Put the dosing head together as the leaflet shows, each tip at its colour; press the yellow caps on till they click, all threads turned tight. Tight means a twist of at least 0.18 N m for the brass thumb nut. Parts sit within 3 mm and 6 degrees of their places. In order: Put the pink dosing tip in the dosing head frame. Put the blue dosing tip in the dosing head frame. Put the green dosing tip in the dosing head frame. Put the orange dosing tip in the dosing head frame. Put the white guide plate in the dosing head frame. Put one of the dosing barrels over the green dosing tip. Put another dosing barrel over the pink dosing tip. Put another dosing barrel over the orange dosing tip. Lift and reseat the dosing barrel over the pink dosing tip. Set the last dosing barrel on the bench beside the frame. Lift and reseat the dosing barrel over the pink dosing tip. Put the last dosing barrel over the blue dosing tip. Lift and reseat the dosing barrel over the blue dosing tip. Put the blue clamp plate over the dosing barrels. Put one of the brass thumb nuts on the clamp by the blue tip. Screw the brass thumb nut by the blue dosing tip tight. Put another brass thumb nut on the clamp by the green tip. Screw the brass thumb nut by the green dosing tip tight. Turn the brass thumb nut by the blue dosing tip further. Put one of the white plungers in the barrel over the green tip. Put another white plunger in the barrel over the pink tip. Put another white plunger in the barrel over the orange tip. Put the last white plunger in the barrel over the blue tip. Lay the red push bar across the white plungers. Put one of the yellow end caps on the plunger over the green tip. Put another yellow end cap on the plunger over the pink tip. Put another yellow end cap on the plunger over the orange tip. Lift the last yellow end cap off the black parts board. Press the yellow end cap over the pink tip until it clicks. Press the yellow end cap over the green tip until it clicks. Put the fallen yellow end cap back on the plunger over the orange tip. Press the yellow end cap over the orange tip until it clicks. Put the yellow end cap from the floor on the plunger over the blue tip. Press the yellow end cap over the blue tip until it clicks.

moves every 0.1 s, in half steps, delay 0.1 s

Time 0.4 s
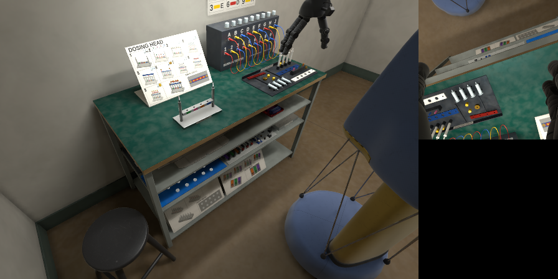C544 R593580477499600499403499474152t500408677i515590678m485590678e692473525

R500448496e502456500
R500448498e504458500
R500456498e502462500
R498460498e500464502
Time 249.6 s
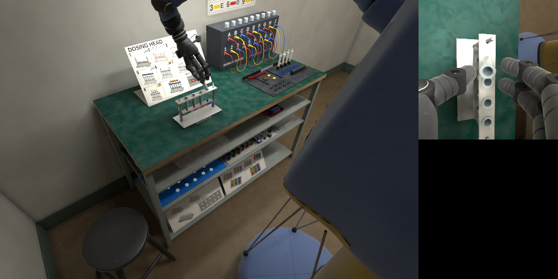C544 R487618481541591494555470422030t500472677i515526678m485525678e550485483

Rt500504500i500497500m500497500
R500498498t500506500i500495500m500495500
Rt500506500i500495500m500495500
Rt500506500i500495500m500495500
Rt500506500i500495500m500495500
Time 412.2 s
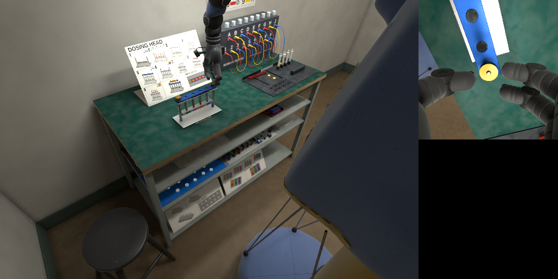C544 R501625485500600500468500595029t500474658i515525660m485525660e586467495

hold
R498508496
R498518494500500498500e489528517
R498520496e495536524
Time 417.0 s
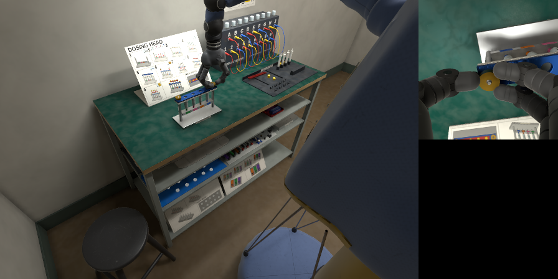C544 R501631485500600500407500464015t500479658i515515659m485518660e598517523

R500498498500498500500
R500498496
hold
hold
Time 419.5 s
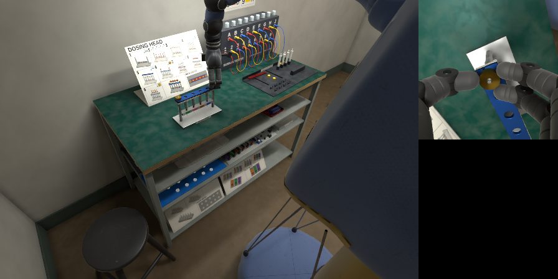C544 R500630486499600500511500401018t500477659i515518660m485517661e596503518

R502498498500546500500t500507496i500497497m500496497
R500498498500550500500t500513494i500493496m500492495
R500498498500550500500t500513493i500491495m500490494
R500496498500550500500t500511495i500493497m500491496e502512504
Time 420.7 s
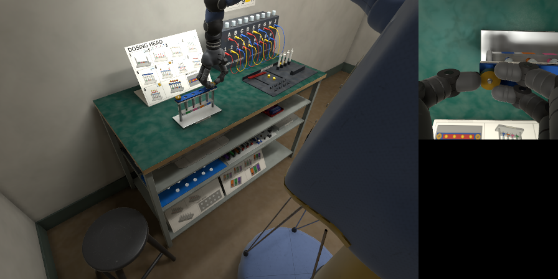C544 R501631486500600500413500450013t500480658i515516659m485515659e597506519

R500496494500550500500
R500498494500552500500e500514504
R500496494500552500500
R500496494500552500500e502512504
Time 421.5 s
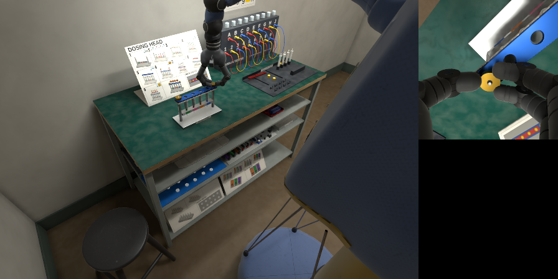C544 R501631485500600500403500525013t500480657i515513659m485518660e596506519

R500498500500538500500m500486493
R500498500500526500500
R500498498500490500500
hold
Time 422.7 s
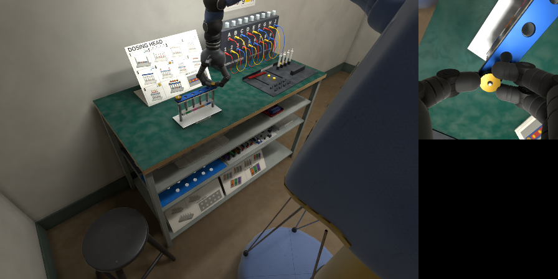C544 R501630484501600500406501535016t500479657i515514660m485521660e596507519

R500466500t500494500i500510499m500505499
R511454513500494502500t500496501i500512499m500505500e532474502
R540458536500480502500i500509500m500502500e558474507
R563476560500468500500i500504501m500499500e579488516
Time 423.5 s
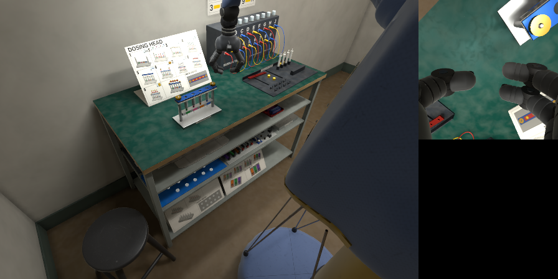C544 R521622506499600500400499496029t500473659i515525660m485525660e623500523

R572498572500448498500e580502506
R572498572500444500500e580504504
R574500574500442500500e574500500
R574500574500442498500
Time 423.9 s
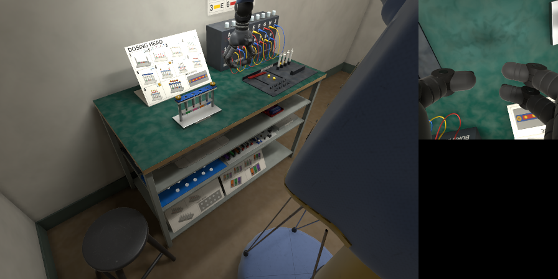C544 R537622523499600499410499456029t500473659i515525660m485525660e641500524

R572500574500438498500
R572502574502438500500e562504495
R572502574502440500500
R572502574502438500500
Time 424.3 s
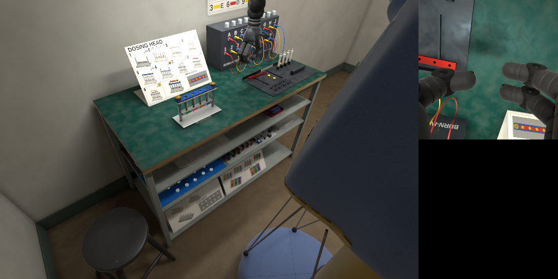C544 R554624540500600499441499420029t500474659i515525660m485525660e656501522

R570502574502438500500
R572504574500438498500e550530501
R572502572500440498500
R574504572502442500500
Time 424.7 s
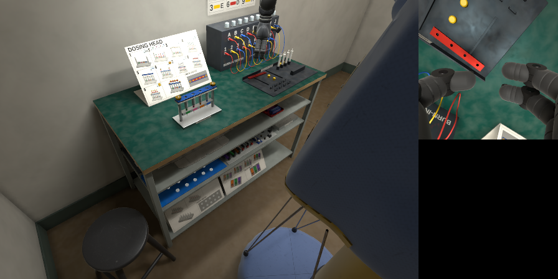C544 R570625557500600498484498401029t500474659i515525660m485525660e668506522

R572504574502442500500
R572504574502444500500e532528500
R570506574502446498500e526530501
R572510572502450498500e520520499
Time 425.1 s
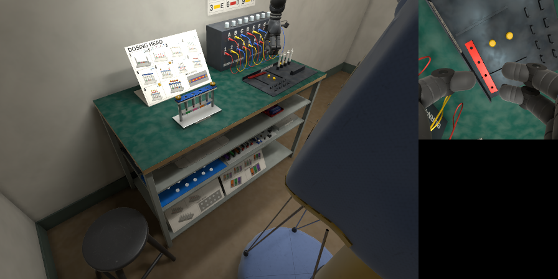C544 R587627575500600498527498404029t500474659i515525660m485525660e676510521

R570510572502452500500
R570510572502456500500e516530503
R566512568502462500500e508532506
R553518553502470500500
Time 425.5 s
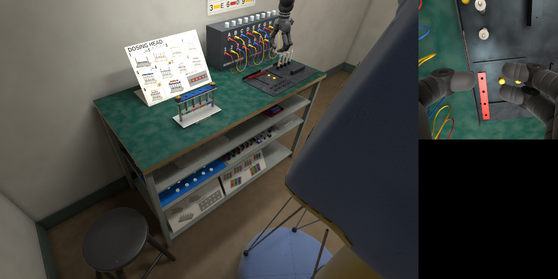C544 R602630591500600498557499418029t500474659i515525660m485525660e680515521

R534522534502482498500
R515518515502492498500
R504506502
hold
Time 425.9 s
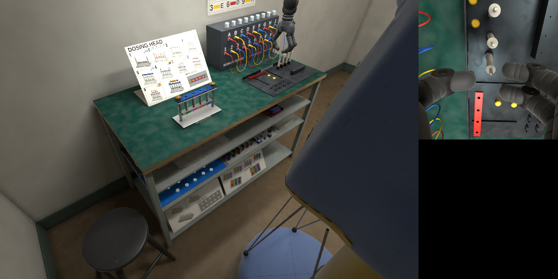C544 R607635596501600499564499423029t500474659i515525660m485525660e680517521

R500496496502500500500
hold
R498500496t500505500i500495500m500495500
R498508496
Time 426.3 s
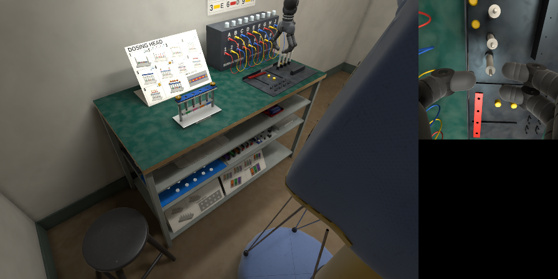C544 R607635596501600499564499423027t500474659i515524660m485524660e680517521

R498518496i500495500m500495500e500530506
R500524496t500504498i500496499m500496499e500538508
R502526496t500499500i500499500m500499500
R498522498t500503498i500496498m500496498
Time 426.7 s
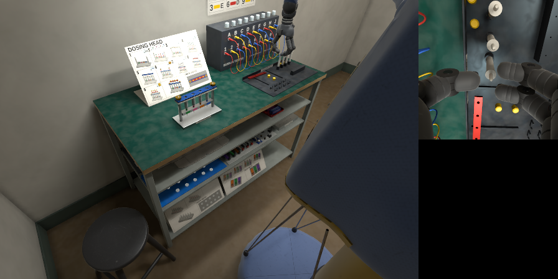C544 R607641596501600499564499423017t500479658i515519660m485519659e681522522

R498518496t500509495i500491496m500491496
R500512496t500500501i500501501m500501501
R500506498
hold
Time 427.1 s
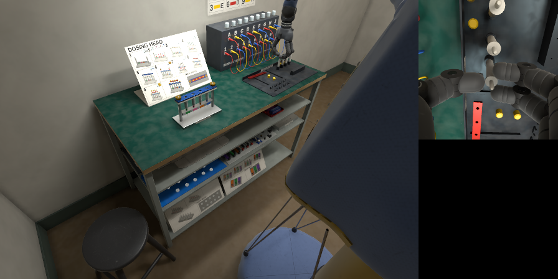C544 R607644596501600499564499423013t500481657i515517659m485517659e680523522

hold
Ri500501500
R500496496
Rt500505500i500495500m500495500
hold
Rt500505500i500495500m500495500
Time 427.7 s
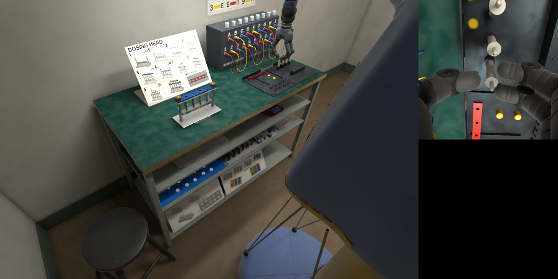C544 R607644596501600499564499423013t500481659i515518660m485517660e680524522

Rt500504500i500495500m500495500
Rt500503500i500495500m500495500
Rt500503500i500495500m500495500
Rt500499500i500495500m500495500
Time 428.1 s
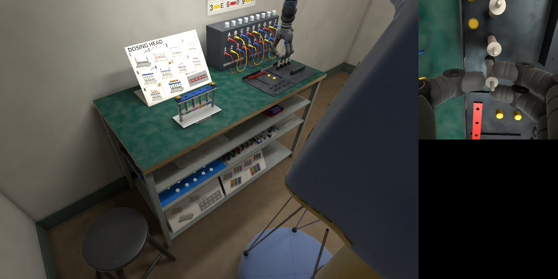C544 R607644596501600499564499423003t500486659i515512660m485512660e680524522

Rt500500499i500499499m500499499
Rt500503498i500499498m500499498
Rt500504497i500499498m500499498
R500492498t500505498i500498499m500498499
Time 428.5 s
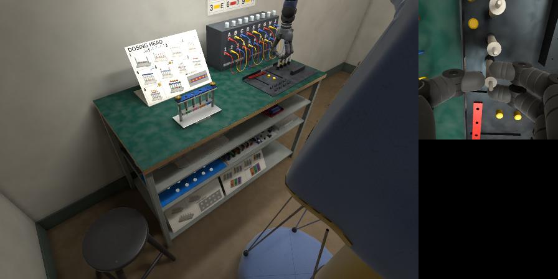C544 R607644596501600499564499423002t500486658i515510660m485510660e680524522

R500484498t500503499
R498468494t500503499i500497499m500497499
R494446492
R481436477
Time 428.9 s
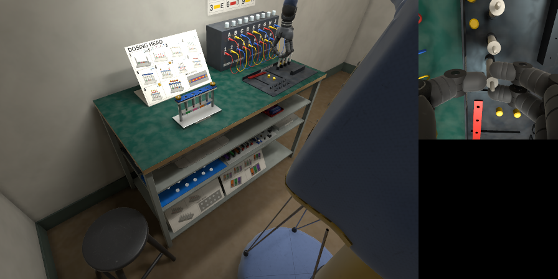C544 R607640596500600500564499423001t500487658i515510660m485510660e682521522

R456442454e490474497
R435450436
R426458428
R426466426
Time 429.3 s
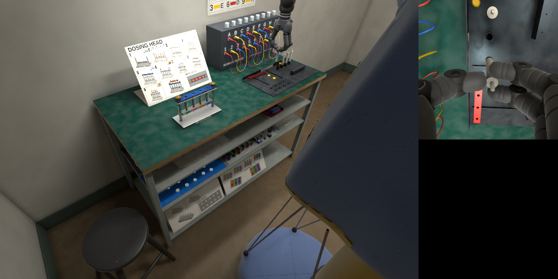C544 R596628585500600500564500423000t500487658i515510660m485510660e680516521

R426470426e468482506
R426472424e464480506
R424472424498502500500e460484508
R424474424e458486508
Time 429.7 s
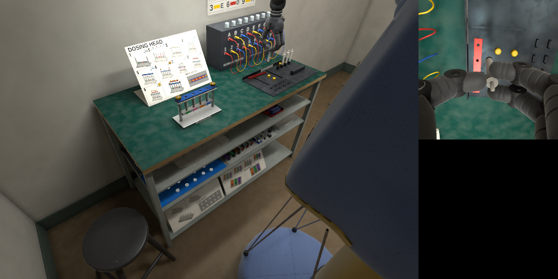C544 R579622569501600500564500423000t500487658i515510660m485510660e673511522

R424474424e452484507
R424476424e448484507
R424476424498500500500e446484507
R424478424e436462500
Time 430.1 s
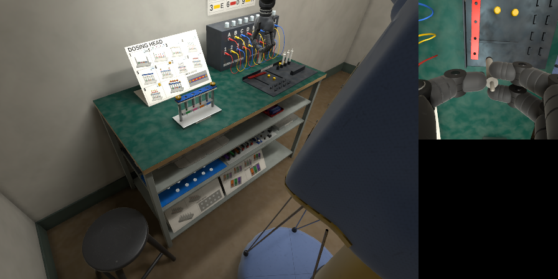C544 R562617553501600500563499422000t500487658i515510660m485510660e661507523

R424480424498502500500e432456496
R424478422e434472498
R424480422e436484500
R422480424e432486500
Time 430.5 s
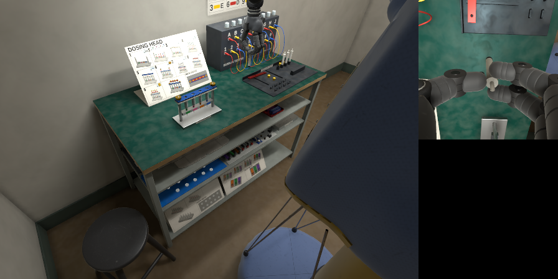C544 R545613536502600499562498422000t500487658i515510660m485510660e646498522

R426482426498500500500e430488498
R424482424e428490496
R424484424498502500500e426492494
R422482422e422486490
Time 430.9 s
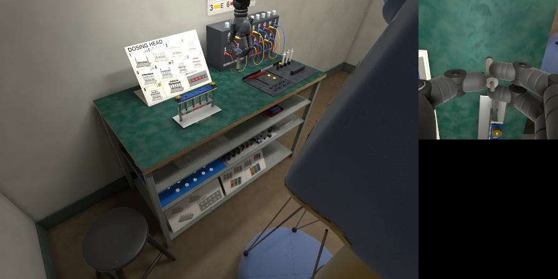C544 R528610519502600499562498422000t500487658i515510660m485510660e629494521

R424484424e419464478
R422484424e417462473
R424484422e419482478
R424488424e419496480
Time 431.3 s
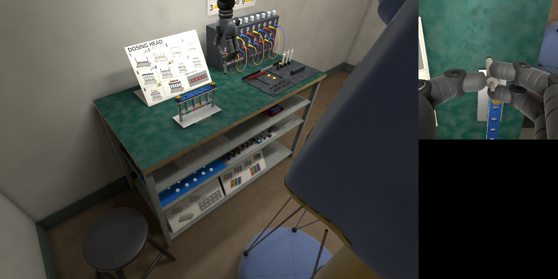C544 R511607502502600498562497421000t500487658i515510660m485510660e610487515

R424490426498502500500e419502480
R422490424e417500475
R422492422e417500471
R424492422e420502470
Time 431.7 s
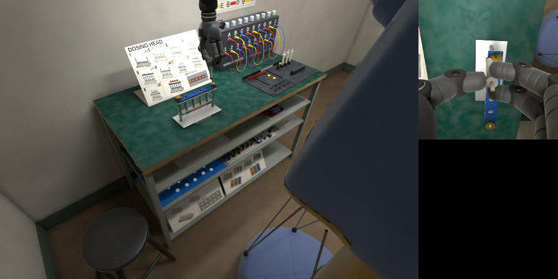C544 R493605486503600497561496421000t500487658i515510660m485510660e591486509

R424496422e418508467
R424500426e420512468
R430508428e422516468
R441514439e435518472
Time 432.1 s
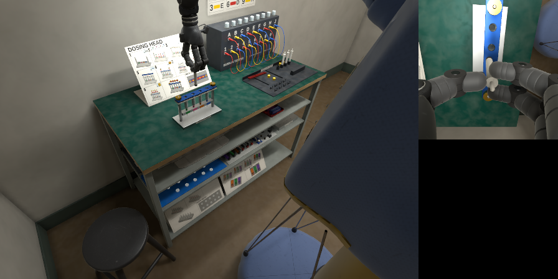C544 R476605469503600497561496421000t500487658i515510660m485510660e572487501

R464524462e459522486
R485522481
R496508494
hold
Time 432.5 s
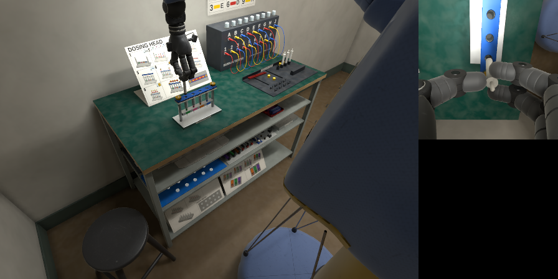C544 R469610462503600497561496421000t500487658i515510660m485510660e566489498

hold
R500498496500502500500
hold
R500498498500500500500
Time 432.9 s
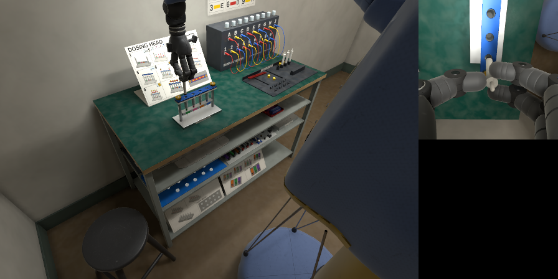C544 R469610462503600497560496420000t500487658i515510660m485510660e566490499

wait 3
R500498498
hold
hold
R500506496
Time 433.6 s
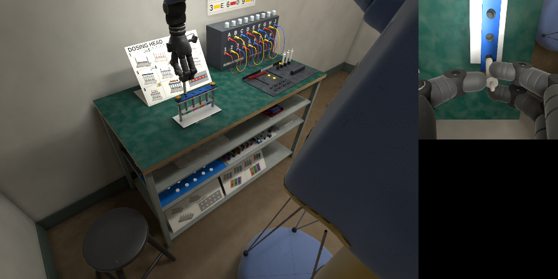C544 R469610463503600497561496421000t500487658i515510660m485510660e566490499

R502512496502500500500
R502514496
R500514498
R500516498
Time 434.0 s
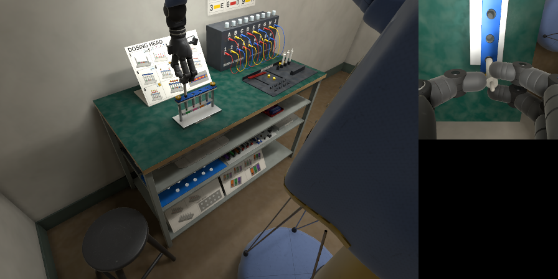C544 R470613463503600497561496421000t500487658i515510660m485510660e566492499

R500520496
R500528496
R500538496
R500540496
